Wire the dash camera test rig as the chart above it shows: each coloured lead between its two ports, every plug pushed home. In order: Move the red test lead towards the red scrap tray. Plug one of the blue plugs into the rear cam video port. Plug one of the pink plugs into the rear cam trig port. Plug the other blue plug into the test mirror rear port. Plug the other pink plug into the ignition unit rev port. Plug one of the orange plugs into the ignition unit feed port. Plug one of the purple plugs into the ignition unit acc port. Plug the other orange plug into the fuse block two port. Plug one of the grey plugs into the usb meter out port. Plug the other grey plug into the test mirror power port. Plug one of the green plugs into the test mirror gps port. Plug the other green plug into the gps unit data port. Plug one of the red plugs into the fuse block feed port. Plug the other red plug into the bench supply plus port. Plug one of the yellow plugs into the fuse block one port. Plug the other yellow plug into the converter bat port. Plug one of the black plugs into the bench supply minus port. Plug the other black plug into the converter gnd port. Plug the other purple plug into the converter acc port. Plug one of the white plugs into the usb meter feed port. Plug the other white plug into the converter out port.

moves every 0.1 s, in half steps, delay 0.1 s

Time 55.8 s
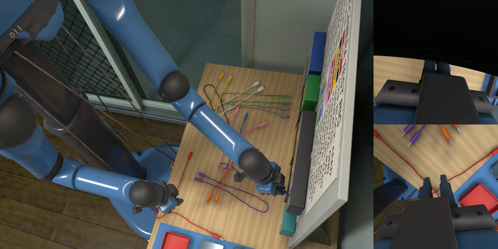C561 R448769320524595517556500417020e358710334 L536767322541590487471500404010e459693386

hold
hold
hold
hold
hold
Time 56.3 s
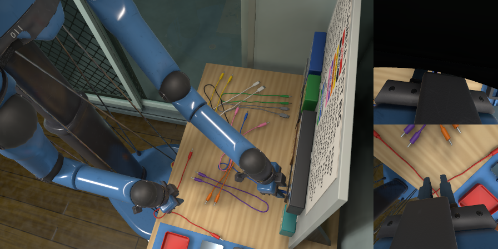C561 R448769320524595517556500417020e358710334 L537767322542590487471500404028e459693386

L498500501
hold
hold
L494488501
L488478502
L474472507
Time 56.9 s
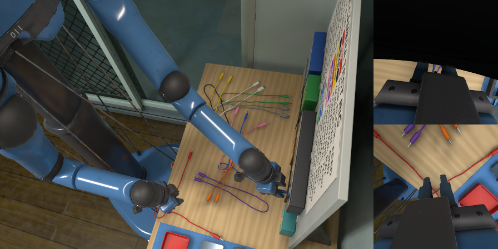C561 R449769320524595517556500417020e358710334 L536766323542590487471500404028e457695387

L464468514500498500500
L459474534500494500500
L463484559501490502500
L480496591502480504500
L498506614502472504500
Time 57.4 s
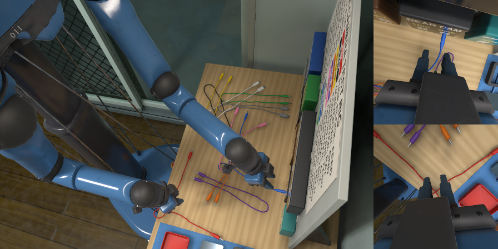C561 R448769320524595517556500417020e358710334 L526759333542590490477500403028e446705399

L505520623500470504500
L508528624501470506500
L506530621501470506500
L505530619500470504500
L505532619502470504500
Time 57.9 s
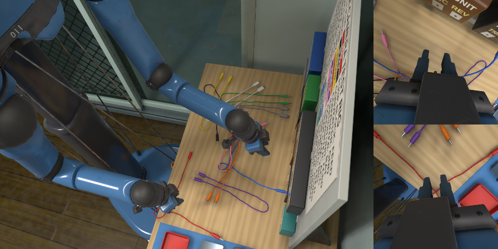C561 R449769320524595517556500417020e358710334 L528765366538592501505499400028e440711413

L504532617502470504500
L504540608500472504500
L505548592500476504500
L503556559501484502500
L501558529500492500500
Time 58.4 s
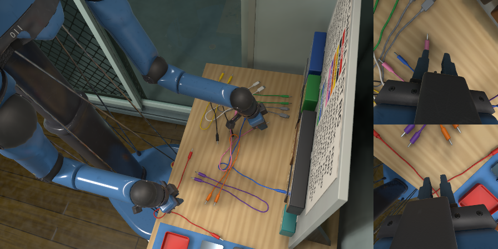C561 R448769320524595517556500417020e358710334 L529777394533594510530500404028e437713420

L500546509
L499532503
L500524500
L500520500
hold
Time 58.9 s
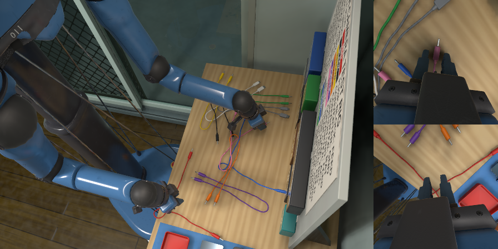C561 R448769320524595517556500417020e358710334 L529788397533594511531500405028e439712420

hold
hold
L499500498
L499500498500500500472
hold
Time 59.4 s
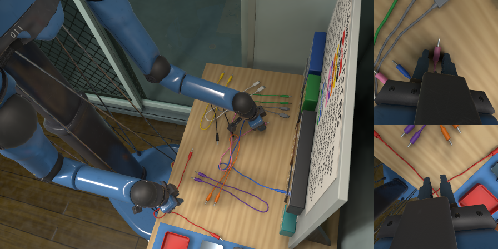C561 R448769320524595517556500417020e358710334 L529789396533594510531499405028e439712420

hold
hold
hold
hold
hold
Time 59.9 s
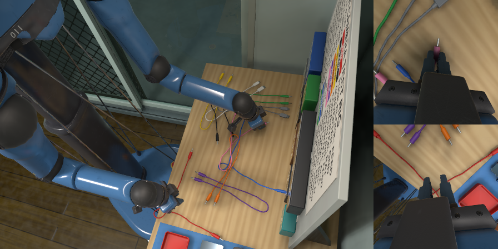C561 R448769320524595517556500417020e358710334 L529789396533594510531499405010e439712420

hold
hold
hold
L503498501
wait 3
L500480500
L497458495500502500500
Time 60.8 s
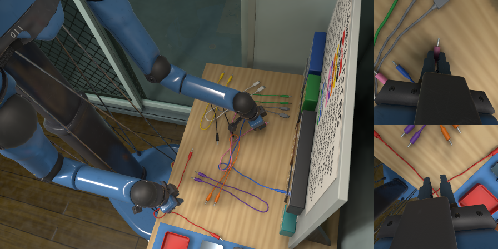C561 R448769320524595517556500417020e358710334 L530787396533594510531499405010e438712420

L495438473500508500500
L493430447501516502500
L488446416501526502500
L485470393500534500500
L484482382500536500500
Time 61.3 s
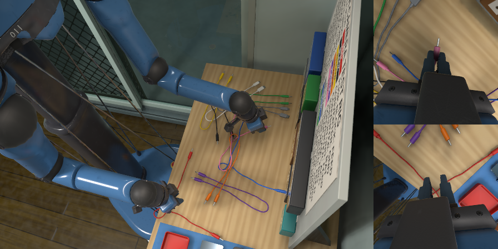C561 R448769320524595517556500417020e358710334 L527773379535594504513500401010e438712417

L483484380500536500500
L482484381500536500500
L483486385500536500500
L499488393498532501500
L517488406498528501500
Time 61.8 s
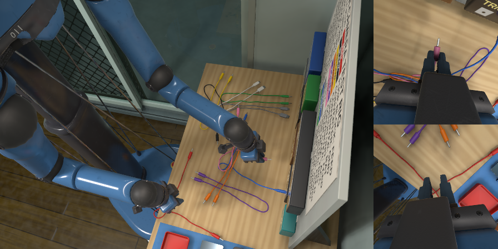C561 R448769320524595517556500417020e358710334 L524769347534594494480501402010e444708404

L533492433498518501500
L539496462500508500500
L534498483500502500500
L526498493
L519498497
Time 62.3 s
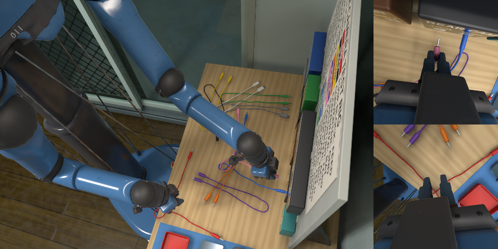C561 R449769320524596517556500417020e358710334 L532768336533594491471501404010e454701395

L516496496
hold
hold
L500500500
hold
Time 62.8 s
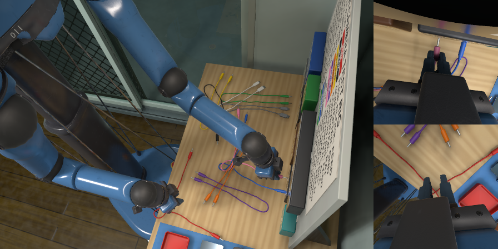C561 R448769320524595517556500417020e358710334 L534768336533594491471500404010e456699394

hold
hold
hold
L504498500498500501500
L508498498
L510498497
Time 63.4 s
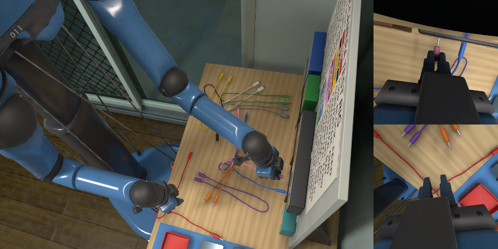C561 R448769320524595517556500417020e358710334 L535767336533594490471500404010e457699394

L510498497
L512498496
L515498494
L518498495
L516496496
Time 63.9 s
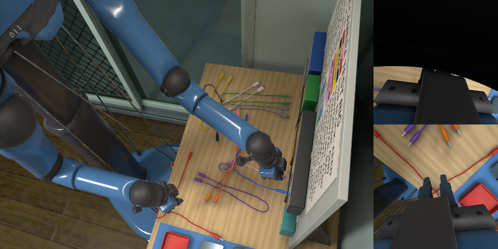C561 R448769320524595517556500417020e358710334 L537767335532594490471500404010e459697392

L518496495
L521496493
L523496493
L526496493
L526494493
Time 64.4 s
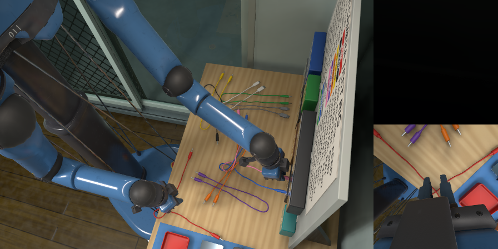C561 R448769320525595517556500417020e358710334 L538768335531595491472500404010e462694391

L529494492
L533494490
L504504500500500500500
hold
hold
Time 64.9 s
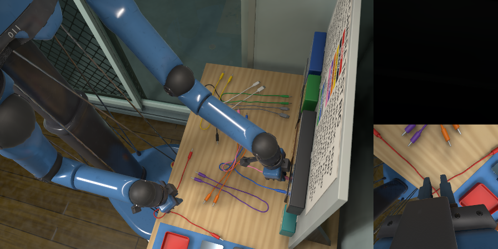C561 R448769320524595517556500417020e358710334 L539768335529595491472500404010e462694390

hold
hold
hold
L504500500500500500518
hold
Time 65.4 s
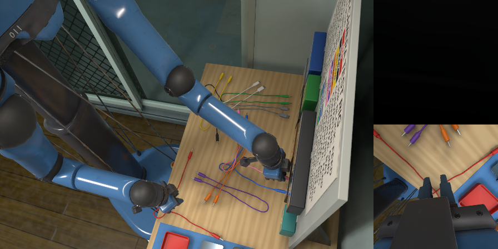C561 R448769320524595517556500417020e358710334 L539768335529595491471500404010e463694390

hold
hold
hold
hold
hold
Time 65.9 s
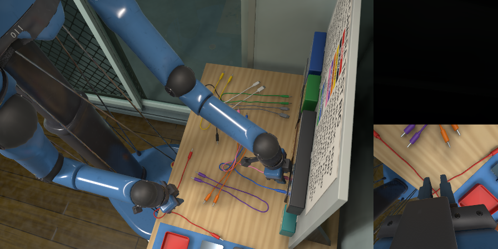C561 R449769320524595517556500417020e358710334 L539768335529595491471500404028e463693390

hold
hold
L494488501500500500495
L486476503
L471470508
L459468517499498498500
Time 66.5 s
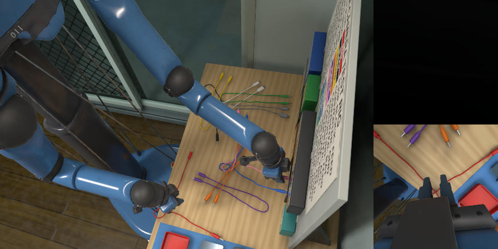C561 R449769320524595517556500417020e358710334 L537765335529595491471500404028e459697393

L454474537500484496500
L456484563499464494500
L467496593500438491500
L479506617502416486500
L482520626505408484500
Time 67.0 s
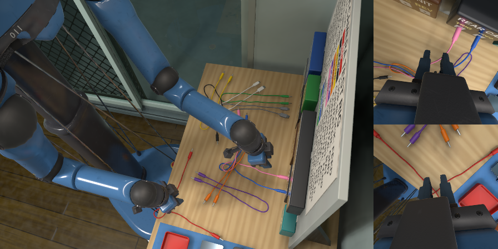C561 R448769320524595517556500417020e358710334 L527760352537593502506500400023e444708405

L479530630508406485500
L477534629511406486500
L474534628511406486500
L471534627514406488500
L470536621516410492500
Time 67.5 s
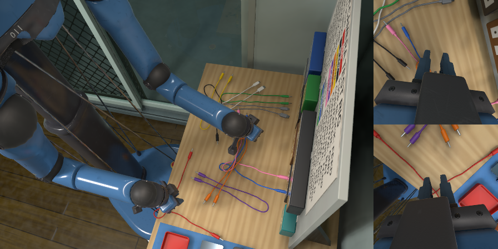C561 R448769320524595517556500417020e358710334 L520768387530586541581499441023e440711412

L476548593513430495500
L484560560508454498500
L491556530504476500500
L496544509502492499500
L498530501
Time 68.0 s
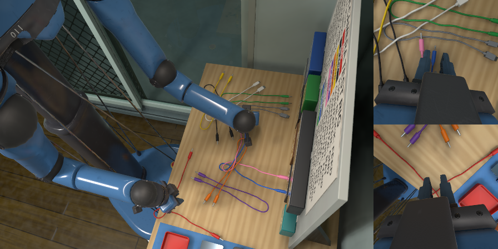C561 R449769320524596517556500417020e358710334 L516782405509582557599500485023e446709411

L500522500
L500518500
L500516500
L500510500
hold
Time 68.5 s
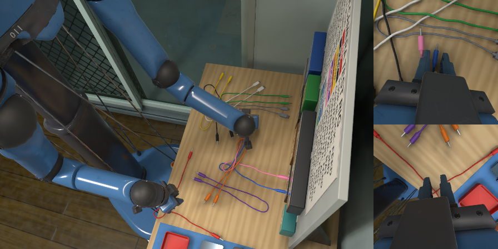C561 R448769320524595517556500417020e358710334 L516788405509581557599500485023e448708410

hold
hold
L500498500500498500477
hold
L500500500500500500500
L500500500
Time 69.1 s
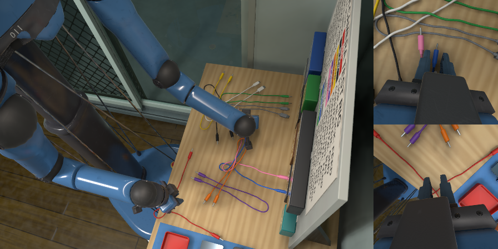C561 R448769320524595517556500417020e358710334 L516788405509581557599500485011e448708410

hold
hold
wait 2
L500484500
L499464498500502500500
L500442491500508500500
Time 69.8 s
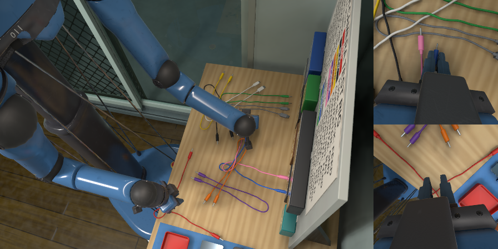C561 R449769320524595517556500417020e358710334 L516785405509582557599500485008e446709411

L502426479500516500500
L507420449502538499500
L512420419502560499500
L514426401503572501500
L514430392501578502500
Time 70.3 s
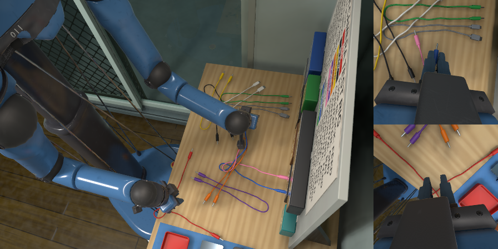C561 R448769320524595517556500417020e358710334 L517765392529582550588499452008e438711411

L514432387500580500500
L512434388500580500500
L510432389500578500500
L509432387500578500500
L508432385500578500500
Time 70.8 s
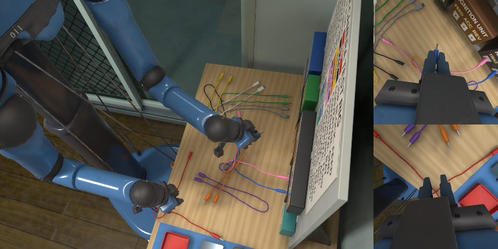C561 R448769320524595517556500417020e358710334 L520746361555581518531500405008e436711408

L508436390500576500500
L523446405498564501500
L539460423498546501500
L549478450498526501500
L549492473500510500500
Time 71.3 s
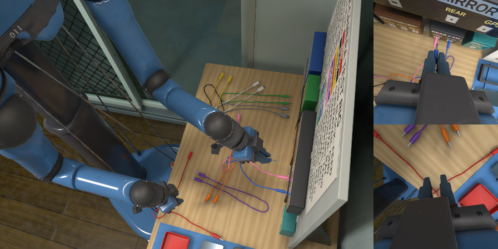C561 R448769320524595517556500417020e358710334 L527732335556582485474500403008e444707400

L538496487499504498500
L526498493
L512498498
hold
hold
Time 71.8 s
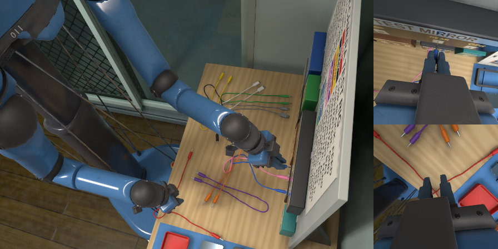C561 R448769320524595517556500417020e358710334 L535731332556581483471500404008e448704397

L500500500
hold
hold
hold
hold
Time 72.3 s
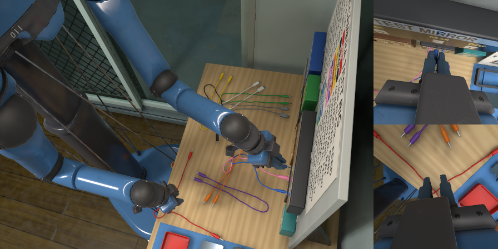C561 R448769320524595517556500417020e358710334 L535732332556581483471500404008e448704397

hold
hold
hold
hold
hold
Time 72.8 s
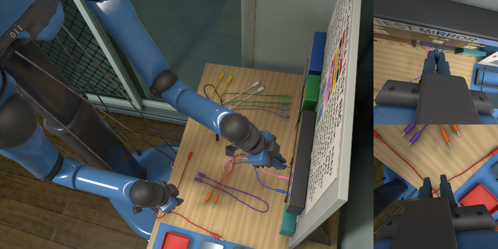C561 R448769320524595517556500417020e358710334 L535732332556581483471500404008e448704397

L502500499501498502500
L505500497
L510500497
L510500497
L512498496
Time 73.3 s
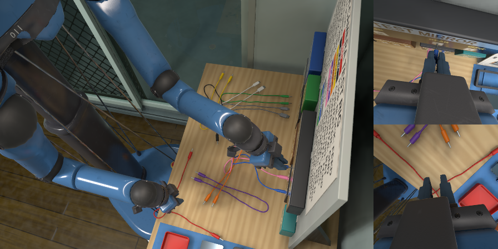C561 R448769320524595517556500417020e358710334 L536731331555582484472500404008e449703396

L514500497
L514500497
L516498496
L516498496
L520498494
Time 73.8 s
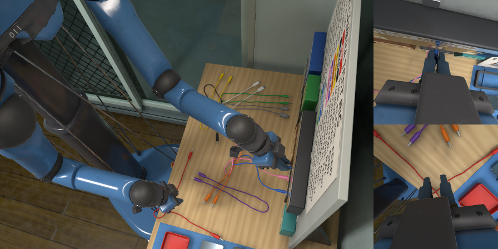C561 R448769320525595517556500417020e358710334 L537731331554583484472500404008e451702395

L524498494
L528498492
L532498492
L506504499500500500500
hold
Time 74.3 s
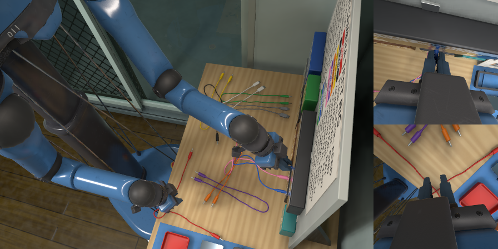C561 R448769320525595517556500417020e358710334 L539732331553583485472500404008e452701394

hold
hold
hold
hold
L500500500500500500520
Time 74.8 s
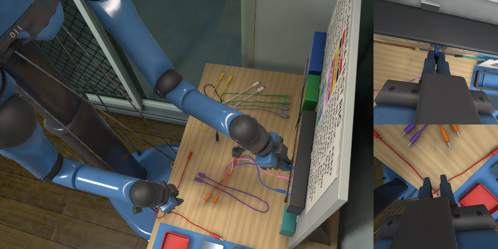C561 R448769320524595517556500417020e358710334 L539732331553583485472500404008e452701394

hold
hold
hold
hold
hold
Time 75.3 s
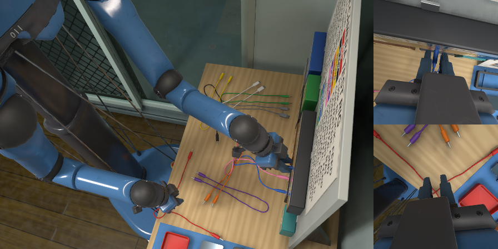C561 R448769320524595517556500417020e358710334 L539732331553583485472500404028e452701394

hold
hold
L484480504
L466464508
L436468520
L412482534501494502500
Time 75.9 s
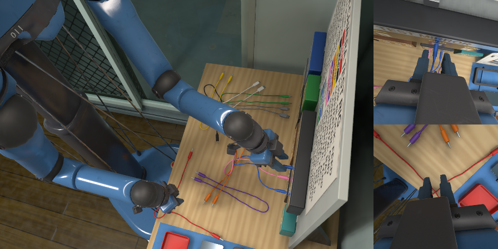C561 R449769320524595517556500417020e358710334 L531727333553583484472500404028e448704397

L415510562502474504500
L434538586501452506500
L458562602500432509500
L478574610499420512500
L484580614499418512500
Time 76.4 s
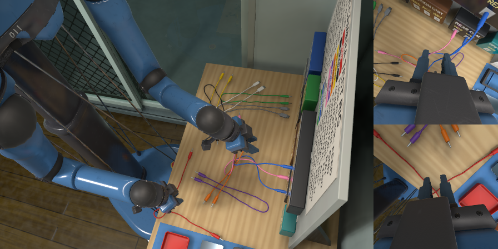C561 R448769320524595517556500417020e358710334 L515738356549587509520499402028e436711408

L484580612497418511500
L483576610496418509500
L481576607494418510500
L478576606493418508500
L481576602492418506500
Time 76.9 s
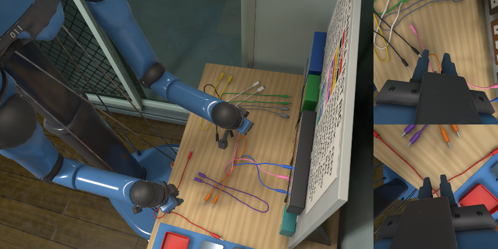C561 R448769320524595517556500417020e358710334 L511759386522592534583500445028e435713415

L483578594491424505500
L486580582492434502500
L489578553496456500500
L493570526497478499500
L497552508
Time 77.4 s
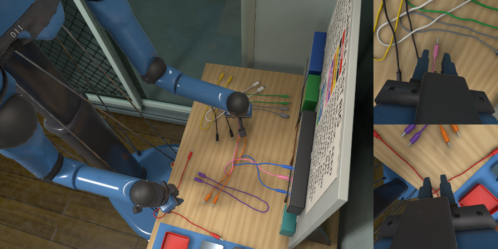C561 R448769320524595517556500417020e358710334 L507781405502594534600501493028e436713420

L501536502
L500528500
L500522500500500500500
L500512500
hold
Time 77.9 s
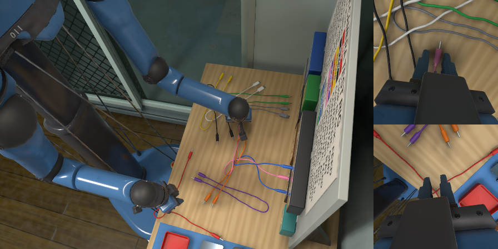C561 R448769320524595517556500417020e358710334 L507788405502594534600501494028e437713419

hold
hold
L500498500500500500472
hold
hold
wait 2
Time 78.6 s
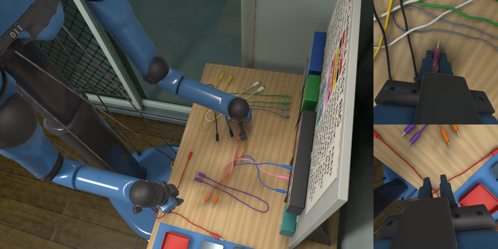C561 R448769320524595517556500417020e358710334 L507788405502594534600501493011e437713419

hold
hold
hold
L499478498
L502452495500504500500
L510434477500528500500
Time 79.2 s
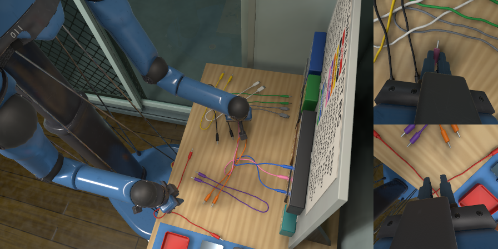C561 R449769320524595517556500417020e358710334 L508783404503594534600500492011e436713419

L522430455500556500500
L532450436502576499500
L538474422500588500500
L540484416500592500500
L540486416500594500500
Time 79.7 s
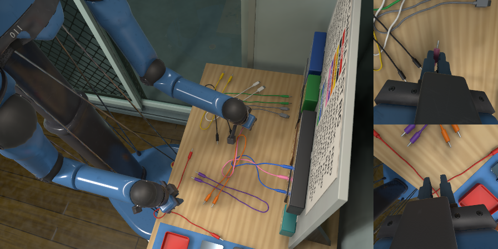C561 R448769320524595517556500417020e358710334 L516771387524594525570500429011e436713417

L537488415500594500500
L535488415498594501500
L537486415498592501500
L543486417497588499500
L553490432499566498500
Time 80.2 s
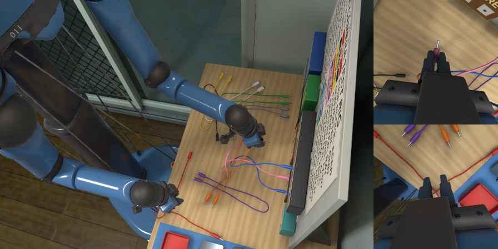C561 R448769320524595517556500417020e358710334 L527768363534594497490500401011e442710411

L560494451500540500500
L552496471498518501500
L537498485
L525498492
L518498495
